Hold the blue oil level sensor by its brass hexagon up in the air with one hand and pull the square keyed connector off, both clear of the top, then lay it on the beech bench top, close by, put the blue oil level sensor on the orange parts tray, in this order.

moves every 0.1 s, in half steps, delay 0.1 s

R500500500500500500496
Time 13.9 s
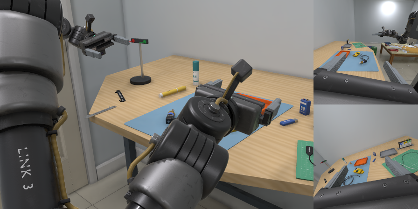C522 R545563410553509584582519446110e474584306 L464565537567507426427519435110e355544562

R506504514496500500500 L502500498498498504500
R516510536490498502491 L502500496494494512493
R528516562482494504500 L504500494490490520500
R536522580476492504494 L508500492486488526492
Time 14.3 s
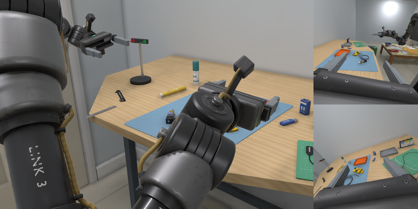C522 R547564415552513584583517446101e479584308 L465565537569509428428512432103e354544561

R538524588474494506500 L508500492484486528500
R532524590472494506494 L506502492484486530496
R514522590472492506500 L506502490484486530500
R492522590474492506495 L506500490484484528496
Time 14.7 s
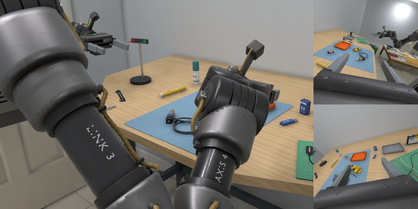C522 R555569434547531582585510448089e505580321 L466565535573517434435489425096e352543561

R474524590474490506500 L506500492486484528500
R460524592474490506494 L506500492484484528496
R452524590474490506500 L506500490484484526500
R444522584474490506494e574440622 L506502490484482526496
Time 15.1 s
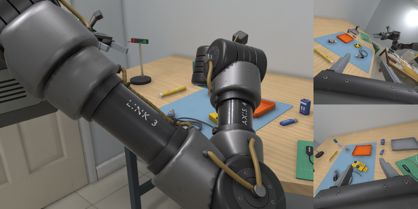C522 R549574453540548578588504452078e524575342 L468565533576525440448468421088e351542561

R434522572472488506500e578410614 L506500492484482526500
R422524558470486508493e570394614 L506498492482480526496
R414526548470486508500e554392620 L506500492482480524500
R408526544470486508493e538392626 L506500492482480524496
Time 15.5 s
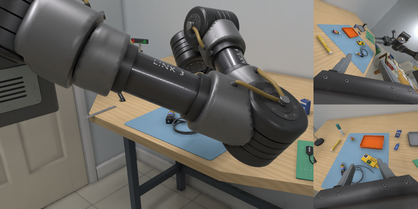C522 R532580469530566569592499461065e542554374 L469565531579534448470448420080e351541561

R412526542470486510500e518398624 L508500494484480524500
R418526546468486510493e504402622 L510500496484478524495
R428528550468484510500e490414610 L510500498482478522500
R434528554470484512496e480418600 L512498500482476520496
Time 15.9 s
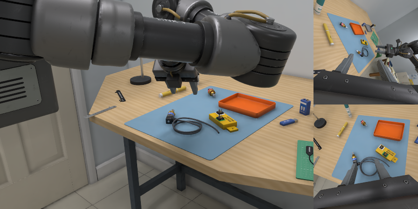C522 R517585478520580557595498469051e544538393 L471565530580541455490436424071e352541562

R448538554476486510500e476440582 L514500500482476520500
R468552552482490508500e476474562 L514500502482476520496
R486560544490492504500e478512540 L514500502482476520500
R498560534496496502500 L512500500484476520500
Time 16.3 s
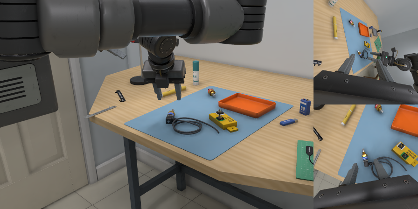C522 R508595490510589544598499478047e540526412 L474565530580547463513426434063e356541563

R502542520 L508500498488482514500
R502518506
R498504500
L500498500500500500500
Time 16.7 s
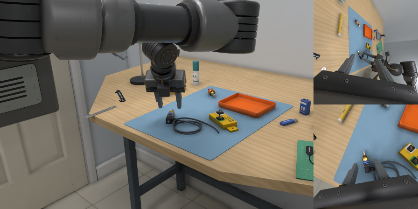C522 R508602493510590543598500479047e537531415 L475565530580551468526423441063e360541564

L500500500
hold
R502510506
R504528516502502502495
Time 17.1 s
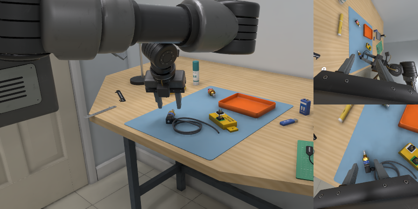C522 R508602494510589544598500479047e537531415 L475565530580551468526423441063e360541564

R504540520
R504538518
R504528514
R502520508
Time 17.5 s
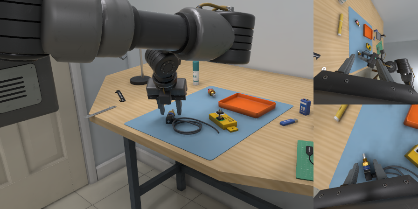C522 R509610497509589544598501478042e535536416 L475565530580551468526423441063e360541564

R502512504
hold
hold
R500498500500500500460
R500498500500500500460
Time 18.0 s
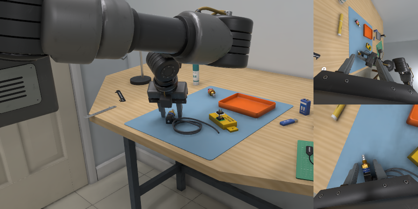C522 R509612498509589544598501478042e534538416 L475565530580551468526423441063e360541564

R500500500500500500460
R500500500500500500469
hold
R500488504
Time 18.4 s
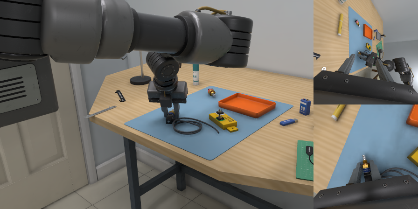C522 R509612498509589544598501478024e534538416 L475565530580551468526423441063e360541564

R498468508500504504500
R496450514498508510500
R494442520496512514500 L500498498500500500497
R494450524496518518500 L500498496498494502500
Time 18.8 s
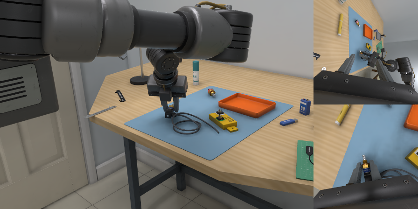C522 R509606500507590544597504476024e534534418 L475565530580551468526423441063e360541564

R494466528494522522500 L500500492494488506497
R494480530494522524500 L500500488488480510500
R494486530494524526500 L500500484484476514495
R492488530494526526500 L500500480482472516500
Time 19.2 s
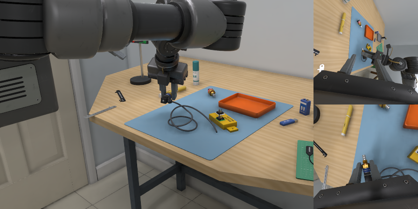C522 R508598506499592540591517462021e532530423 L475565529580553473534422447057e361541564

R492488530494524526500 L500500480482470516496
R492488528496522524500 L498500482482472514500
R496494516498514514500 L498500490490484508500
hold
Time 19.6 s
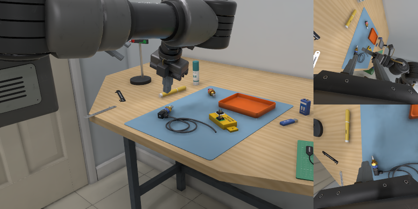C522 R506595513488592537576533444000e528530429 L475565525579559482552421469048e369540566

hold
R498504492500500490510 L488506494492496500500
R496508482500498480525 L478514488486492500497
R492510474502496472500 L472518484484492498500
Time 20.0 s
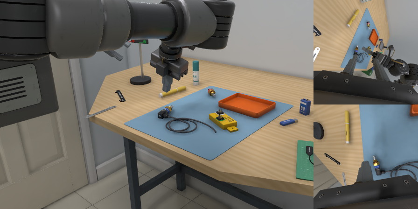C522 R506596512490592537576531443000e528530429 L474566524578559482554421471048e368540565

R492512470502498466540e502488500 L474516484484492498500
R494514468502498464528e496476510 L484508490
R494514470502496464518e490468518 L494502496496500500500
R496516476502496472500e484478520 L500500500498500500500
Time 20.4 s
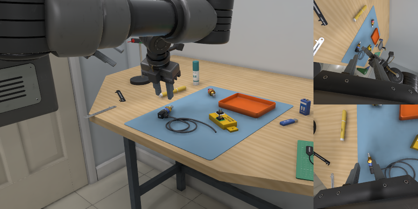C522 R504599506511592538583513445042e528527429 L469569521580557481554418482045e360541564

R498518486502498480500e484488518
R500512494500500490500e490492512
hold
hold
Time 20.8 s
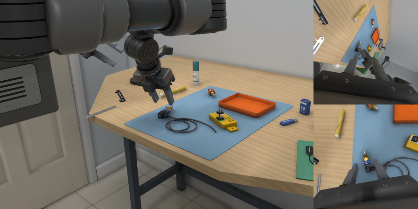C522 R504602503525589539585500447046e526524432 L469569521580557480554418483045e360541564

hold
R506520508
R512538516500500500496
R512542518
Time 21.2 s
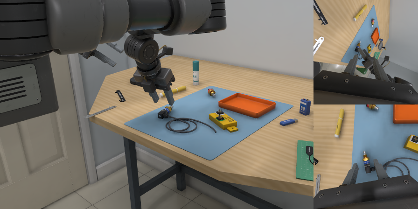C522 R504603504525589539585500447046e525525432 L469569521580557480554418483045e360541564

R512534514
R508526510
R504516506
R502508504
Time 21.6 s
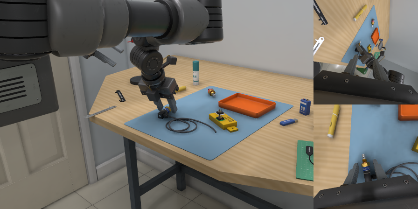C522 R507611507525589539585500447042e524530433 L469569521580557480555418483045e360541564

hold
hold
R500500498500500500460
R500500498500500500460
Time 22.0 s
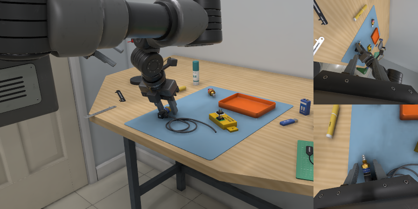C522 R507612507525589539585500447042e524531433 L469569521580557480554418483045e360541564

R500500500500500500460
R500500500500500500465
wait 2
R500496500
R498480502500502502500
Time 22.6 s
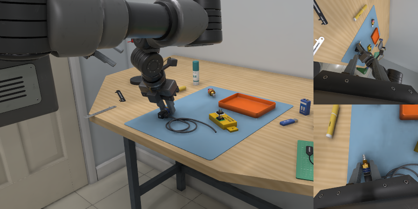C522 R507612507525589539585500447024e524531433 L469569521580557480554418483045e360541564

R496460506500502506500
R494444512500504512500
R494442514502506516500
R492454518502510522500
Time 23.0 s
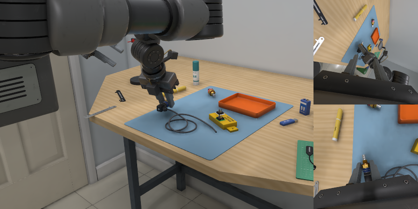C522 R506605509521590539584504445024e524527433 L469569521580557480554418483045e360541564

R490468522502512528500 L502502500
R488478524502514530500 L514510498
R488482524504514532500 L526518494
R488482526504514532500 L538528490
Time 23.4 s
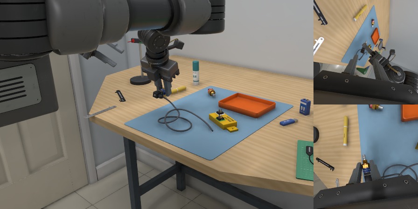C522 R504597514505592539575522438024e526525432 L471570521580557480554418483045e363544564

R488482526504514532500 L546534488500500500497
R486482526502514532500 L550536486
R488482524502514532500 L548534488
R490484522502512528500 L542528490
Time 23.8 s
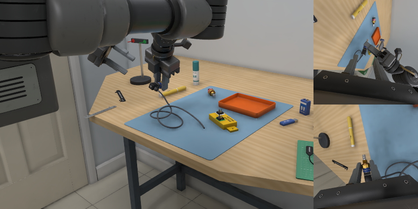C522 R502594519490590541563538432024e525526432 L479577519580557480554418483042e371551562

R492486516502510522500 L532522492
L518512496
R498496502502502504500
hold
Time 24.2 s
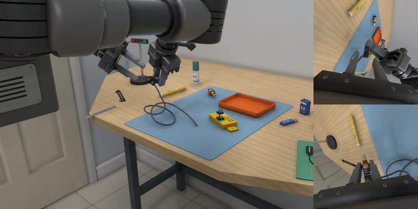C522 R500591522479587544551548428024e525528432 L486582517580557480554418483042e377556560

hold
R500500500
L502502498
L518512496500502500500
L532524494498504500495
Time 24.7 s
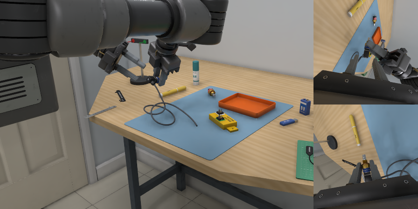C522 R500591522479587544550549429024e525528432 L487582517580557480554418483042e378557560

L536528492
L532522492
L522514494
L512508496
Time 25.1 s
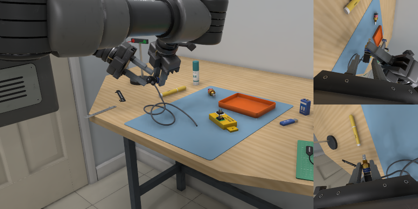C522 R500591522479587544550549429024e525528432 L494587516579557478554418483037e384562557

hold
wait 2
L500500500500500500464
hold
hold
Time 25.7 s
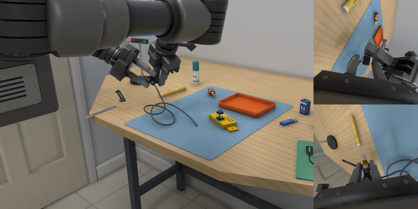C522 R500591522479587544551549429024e525528432 L495588515579557478554418483037e385563557

hold
hold
hold
L498498498
L496498496
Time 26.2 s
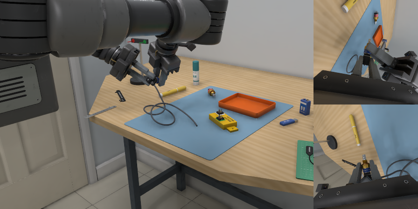C522 R500591522479587544551549429024e525528432 L495588515579557478554418483018e385563557

L492496492
L490496488
L486494484
L482492480
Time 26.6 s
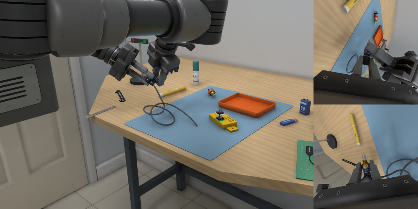C522 R499591522478587544551549429024e525528432 L494587515580557480554418483018e384563557

L478490476
L478490478
L488492486
hold
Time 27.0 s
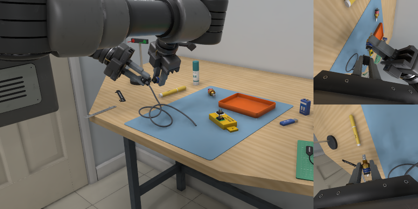C522 R500591522479587544550549429024e525528432 L491586511579557478554418483018e383562557

hold
hold
hold
L498498500
R504500498500500498500 L498500500500500502500
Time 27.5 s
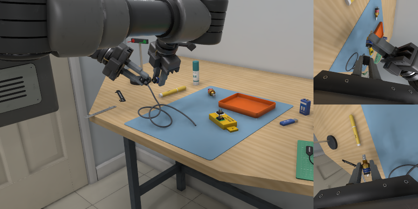C522 R500591522479587544551549429024e525528432 L490586510579557478554418483018e383562557

R522502494498498494500 L502508504502496508500
R542504490498494490500 L504520510504492514500
R554504490498494490500 L504530516504488518500
R556504488498494488500 L504534520504486522500
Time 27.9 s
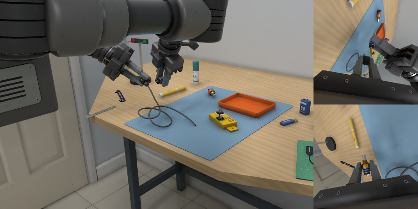C522 R504592521481588543554546429024e526527431 L490587511577561481559421483018e386561558

R552504488498494488500 L502538522506486522500
R552504488498494488500 L500540524506488518500
R554506488498494488500 L496546524504492512500
R554504490498494486500 L494550524502496506500
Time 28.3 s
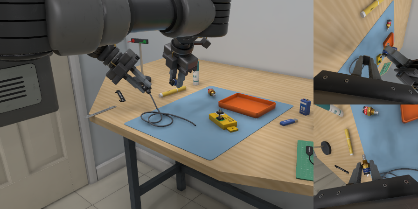C522 R516593519487590541560540431024e527524430 L491596516569572491571431487018e394559558

R552504490496494486500 L492552524500498502500
R552504490496494488500 L490550522
R552506488498494488500 L492538516
R554506488498494488500 L494526512500500500510
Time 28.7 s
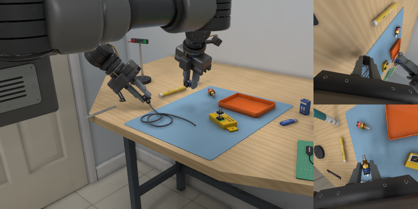C522 R528594516494592538568532434024e528521429 L489608522567574492573433488018e387565555

R554504488498494488500 L498512506502500500509
R554504490498494488500
R552506490498494488500
R552504490498494486500
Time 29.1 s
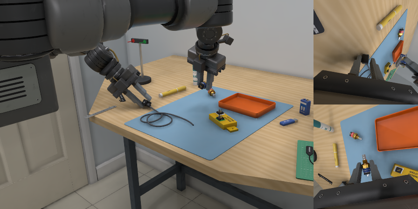C522 R538595514500593536573525436024e528520429 L489610523567574493573433488027e386565555

R554504488498494486500 L496498498
R554504488498494488500 L490494500
R554504490498496488500 L484490502
R552504490498494488500 L482484502498500502500
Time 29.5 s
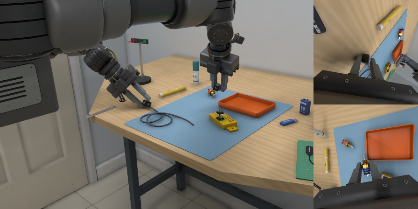C522 R550596511506593535577517439024e528519430 L488609523567574493573433488027e385565555

R552504490498494488500 L480468500500500508500
R552504488498494488500 L478452500502500514500
R554504488498494486500 L472434502502500522500e554412538
R556504488498494486500 L464422504502500528500e564378544
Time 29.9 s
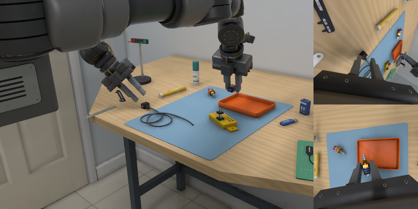C522 R561597509513593534581510443024e527520431 L484603523563577493576436487027e387559559

R554504490498494488500 L466426506504500528500e558378536
R548504490496496488500 L472442504502500522500e542402520
R530502494498498492500 L484468502502500514500e526440510
L492490502e512478502
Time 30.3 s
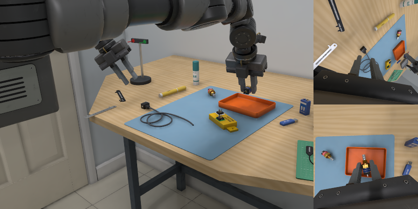C522 R572599507520592532584501446024e524521434 L477588524549587494586450487027e397536566

hold
hold
R500526498498500502500
R500552498e462546530
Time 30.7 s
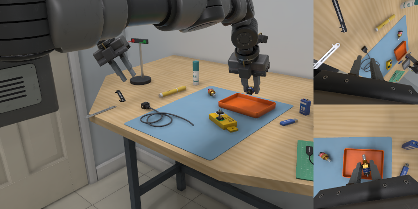C522 R574599507521592533584500446024e523522435 L476587524547588495587453486027e399533566

R498556502e470546520
R500542502e480536510
R500528500e488524506
R500516500500500500518e498510500 L500498498
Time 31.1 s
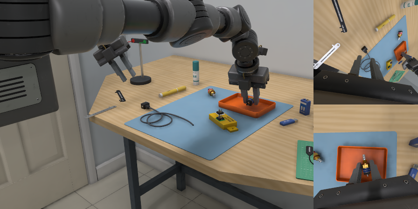C522 R574610507520593532584500446024e516532440 L476587524547588495587453486027e399533566

hold
hold
hold
R500496498
